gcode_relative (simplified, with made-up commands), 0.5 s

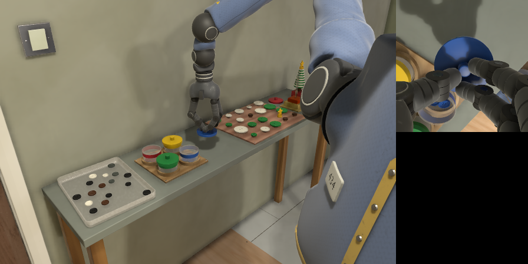R 328 -699 110, -1 -1 -100, -95 31 0, 0, tips 0 -12 176, 15 16 178, -15 3 175. Base. Camera 387 376 612, -2 -90 -44, -100 4 -3

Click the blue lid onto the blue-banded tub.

G91 G1 X57.0 Y64.5 Z-7.6
